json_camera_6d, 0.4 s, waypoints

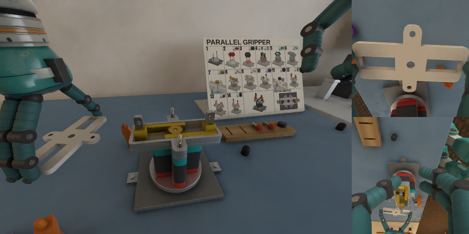R 209 -71 171, -31 84 44, 24 51 -82, 24, tips 0 -21 145, 12 20 147, -12 20 147. L -198 34 236, 0 86 51, 7 -51 86, 126, tips 0 82 141, 12 -81 142, -12 -81 142. Base. Head -9 30. Camera 249, 0 -86 -51
{"right": {"position": [0.209, -0.071, 0.171], "rotation": [0.922, 0.150, 0.358, 0.236, 0.514, -0.824], "gripper": 0.024, "thumb": [0.000, -0.021, 0.145], "index": [0.012, 0.020, 0.147], "middle": [-0.012, 0.020, 0.147]}, "left": {"position": [-0.198, 0.034, 0.236], "rotation": [-0.997, -0.039, 0.059, 0.071, -0.510, 0.857], "gripper": 0.126, "thumb": [0.000, 0.082, 0.141], "index": [0.012, -0.081, 0.142], "middle": [-0.012, -0.081, 0.142]}, "base": [0.000, 0.000, 0.000], "head": [-0.162, 0.532]}

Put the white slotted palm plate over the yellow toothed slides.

{"right": {"position": [0.209, -0.071, 0.170], "rotation": [0.922, 0.150, 0.358, 0.236, 0.514, -0.824], "gripper": 0.024, "thumb": [0.000, -0.022, 0.145], "index": [0.012, 0.020, 0.146], "middle": [-0.012, 0.019, 0.146]}, "left": {"position": [-0.174, -0.008, 0.210], "rotation": [-0.933, -0.185, 0.308, 0.359, -0.471, 0.806], "gripper": 0.126, "thumb": [0.000, 0.075, 0.145], "index": [0.012, -0.075, 0.145], "middle": [-0.012, -0.075, 0.145]}, "base": [0.000, 0.000, 0.000], "head": [-0.160, 0.532]}
